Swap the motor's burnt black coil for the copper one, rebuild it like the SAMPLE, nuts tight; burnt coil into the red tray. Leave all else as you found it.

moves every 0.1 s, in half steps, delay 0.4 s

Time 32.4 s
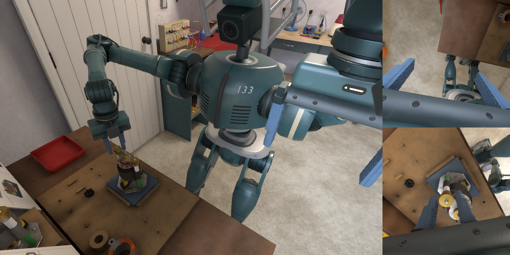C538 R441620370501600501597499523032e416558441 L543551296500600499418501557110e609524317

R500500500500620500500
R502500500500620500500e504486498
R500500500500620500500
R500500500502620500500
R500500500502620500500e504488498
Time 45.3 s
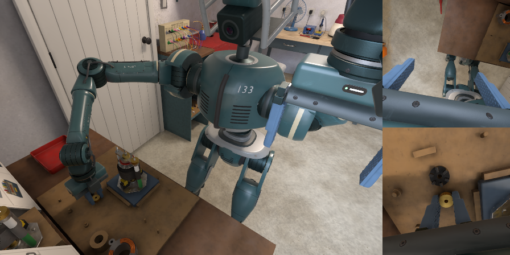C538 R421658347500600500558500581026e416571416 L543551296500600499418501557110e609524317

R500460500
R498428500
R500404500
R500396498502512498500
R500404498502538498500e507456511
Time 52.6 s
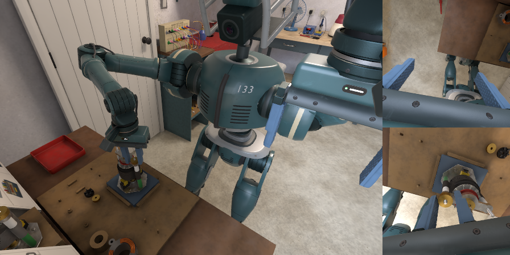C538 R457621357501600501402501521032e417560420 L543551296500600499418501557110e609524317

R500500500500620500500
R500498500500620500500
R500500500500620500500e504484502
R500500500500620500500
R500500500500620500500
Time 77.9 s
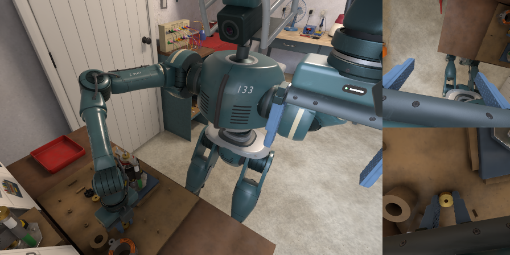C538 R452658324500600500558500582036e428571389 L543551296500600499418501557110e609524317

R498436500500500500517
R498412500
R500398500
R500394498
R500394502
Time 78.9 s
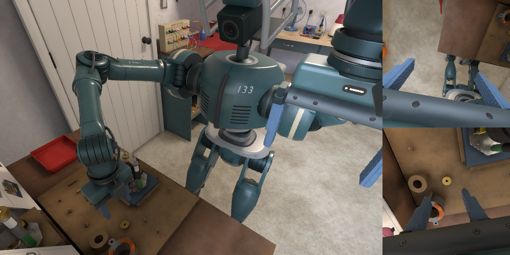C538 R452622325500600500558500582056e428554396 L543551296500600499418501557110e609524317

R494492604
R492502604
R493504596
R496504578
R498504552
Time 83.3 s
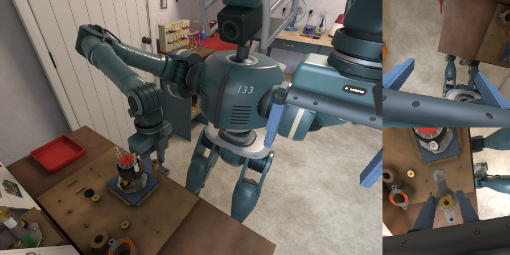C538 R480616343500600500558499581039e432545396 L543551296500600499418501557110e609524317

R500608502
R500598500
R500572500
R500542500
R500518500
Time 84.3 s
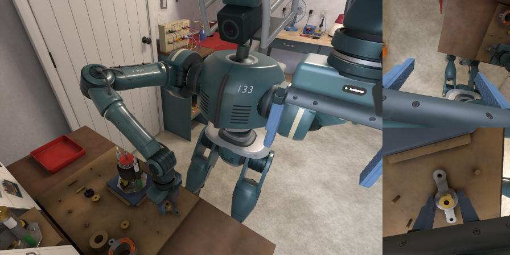C538 R483658341501600500558499581039e433565384 L543551296500600499418501557110e609524317

hold
hold
R502486504
R502458502
R498426498500500500473e499454518
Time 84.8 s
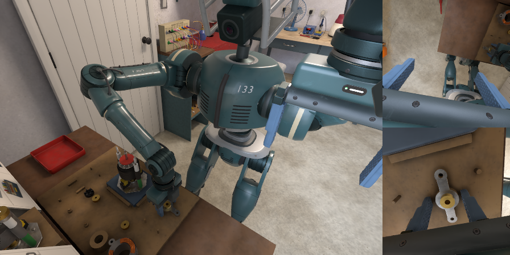C538 R483658341501600500558500581055e433565384 L543551296500600499418501557110e609524317

R498406500e498442526
R500396500
R500394500
R496394502
R487396507
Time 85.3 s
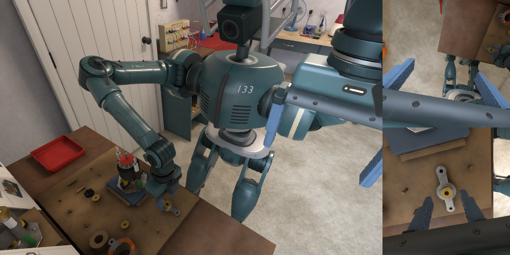C538 R483641341501600500558499581036e432557388 L543551296500600499418501557110e609524317

R468412520
R445436536e472478572
R426464550e465492586
R415488558
R422500552
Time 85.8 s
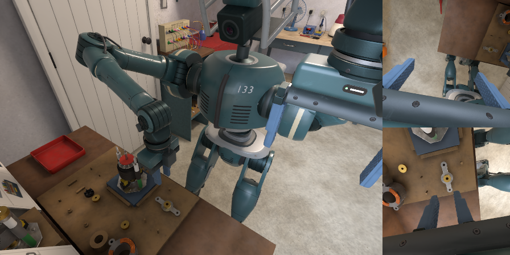C538 R479617343501600500558499581028e430545399 L543551296500600499418501557110e609524317

R439504539
R462502525
hold
R498502502
hold
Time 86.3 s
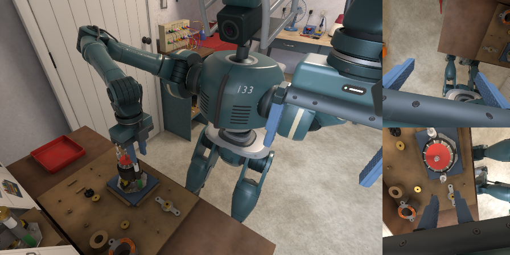C538 R460612356502600500558499581028e421547421 L543551296500600499418501557110e609524317

hold
R500518500
R500538500
R500556500
R500562498e497516484
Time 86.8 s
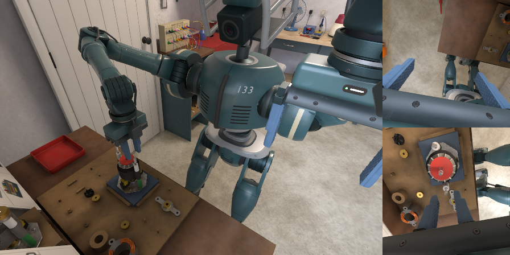C538 R458613357501600500558499581028e420548423 L543551296500600499418501557110e609524317

R500552498500500502500
R502536500
R502518502
R500506500
hold
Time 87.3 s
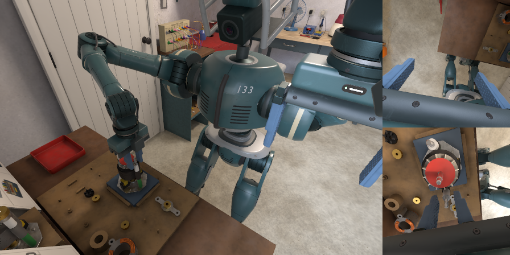C538 R458627357500600501558499581028e419552419 L543551296500600499418501557110e609524317

R500498500500500500472
R500498500
hold
hold
hold
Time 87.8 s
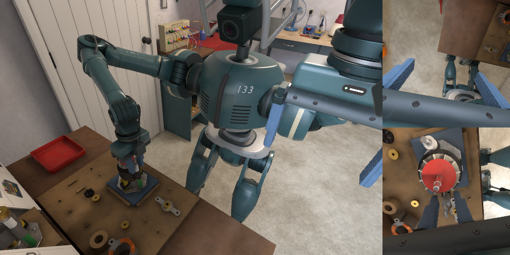C538 R458628357500600500558499581022e419553419 L543551296500600499418501557110e609524317

hold
R500468500
R500436500
R498416498
R497416492
R485442465e513476485
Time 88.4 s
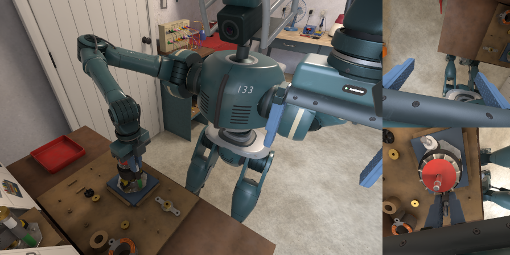C538 R458628357500600501558499581013e419552419 L543551296500600499418501557110e609524317

R471474432e515486457
R461498411e515502435
R457514404e515512429
R463540413e513524431
R469568429e511536439
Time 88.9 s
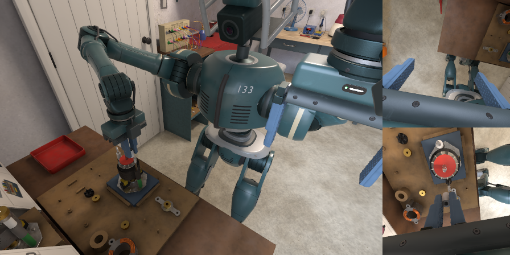C538 R455609350500600500558499581013e422546417 L543551296500600499418501557110e609524317

R481592456e501546458
R491608481e496548474
R498614496e496548478
R500612502e495550482
R500606502e497550482
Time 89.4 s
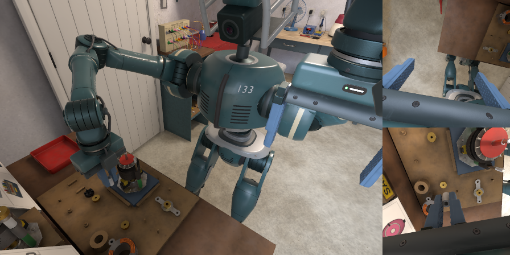C538 R447619330501600501558499581013e425554401 L543551296500600499418501557110e609524317

R500598500e499548484
R502572500e501538486
R500542500500500500500e500522494
R500518500e502508494
hold
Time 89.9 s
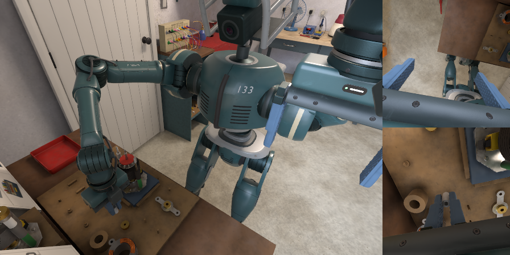C538 R446651329500600500558499582013e424567395 L543551296500600499418501557110e609524317

hold
hold
R500500500
hold
hold
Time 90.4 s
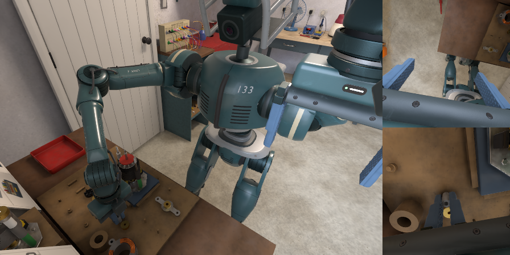C538 R446656329500600500558499582013e425570394 L543551296500600499418501557110e609524317

hold
R500500500500500500515
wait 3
R500490500
R500466500
R500436498
R500414498
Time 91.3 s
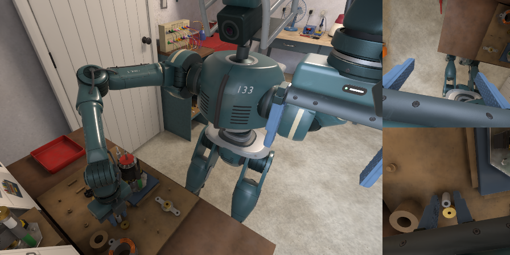C538 R446656329500600500558499582028e425570394 L543551296500600499418501557110e609524317

R498402500
R498398500
R500398506
R499400518e502452528
R495412538e497454544
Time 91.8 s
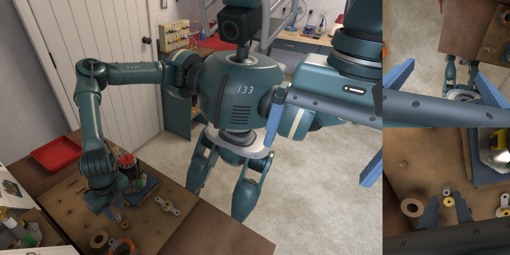C538 R446639329500600500558500581028e424561398 L543551296500600499418501557110e609524317

R491436564
R489462585
R489484597
R486498601
R486504601
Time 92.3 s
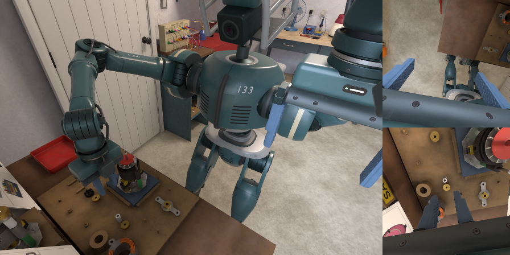C538 R445614337500600500558500582028e423550409 L543551296500600499418501557110e609524317

R489504593
R490502573e496514574
R494502550
R498502524
hold
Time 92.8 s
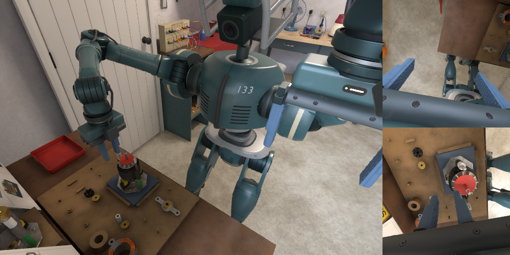C538 R442612361500600500558500582028e417553435 L543551296500600499418501557110e609524317

hold
R500518500
R500538500
R500556500
R500562498
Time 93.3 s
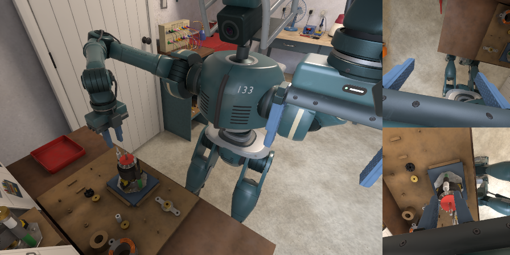C538 R440613370500600501558499582028e417555441 L543551296500600499418501557110e609524317

R500552500
R500536500
R500518500
hold
hold
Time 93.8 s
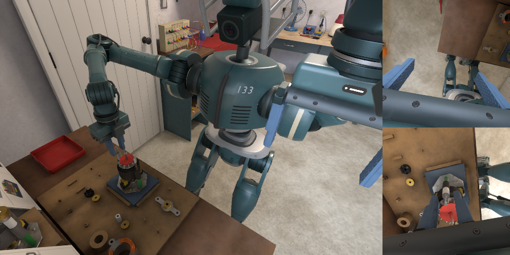C538 R441625370501600501558499582028e416559440 L543551296500600499418501557110e609524317

R500500500500500500472
hold
hold
hold
hold
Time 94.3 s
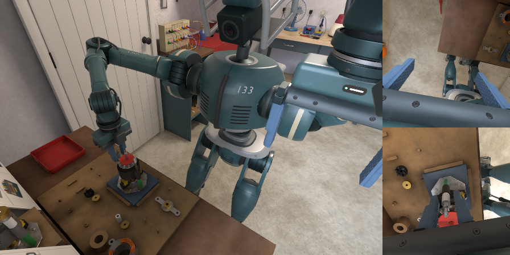C538 R441628370500600501558499582023e416560440 L543551296500600499418501557110e609524317

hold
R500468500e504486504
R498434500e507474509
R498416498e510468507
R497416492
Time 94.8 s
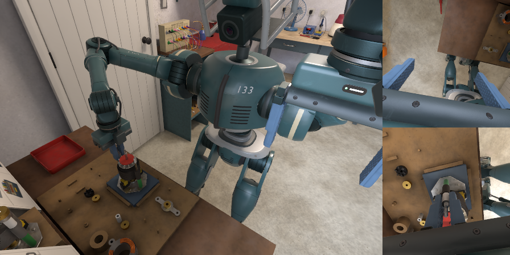C538 R441628370501600501558499582013e416560440 L543551296500600499418501557110e609524317

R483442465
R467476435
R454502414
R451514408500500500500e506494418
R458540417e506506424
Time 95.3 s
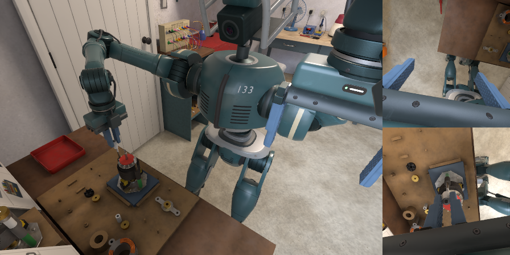C538 R438609365501600501558499582013e418553439 L543551297500600499418501557110e609524317

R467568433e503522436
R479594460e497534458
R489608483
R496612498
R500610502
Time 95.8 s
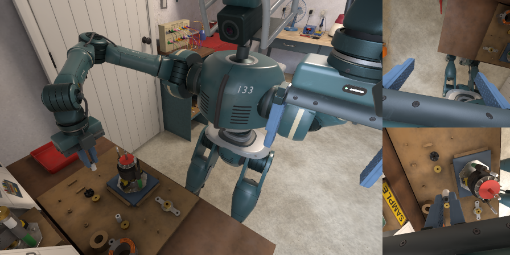C538 R427619344501600501558498581012e419554419 L543551296500600499418501557110e609524317

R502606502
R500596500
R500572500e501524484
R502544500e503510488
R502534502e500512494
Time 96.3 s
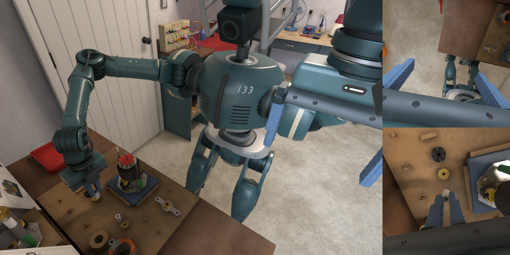C538 R427649343501600501558499581012e417566413 L543551296500600499418501557110e609524317

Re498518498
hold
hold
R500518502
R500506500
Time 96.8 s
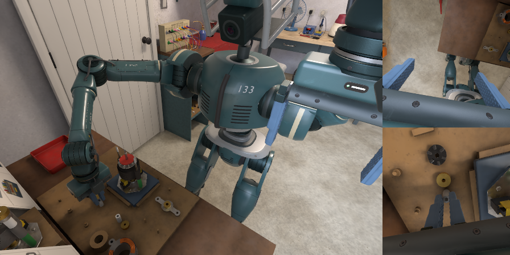C538 R427653343500600500558500581012e417568411 L543551297500600499418501558110e609524317

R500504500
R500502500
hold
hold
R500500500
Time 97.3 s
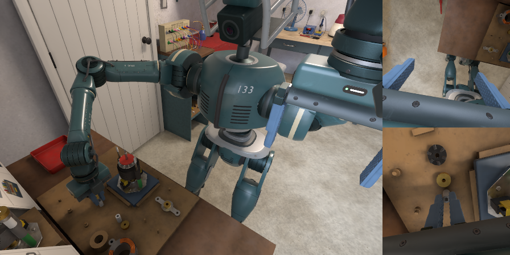C538 R427653343500600501558499582012e417569411 L543551296500600499418501557110e609524317

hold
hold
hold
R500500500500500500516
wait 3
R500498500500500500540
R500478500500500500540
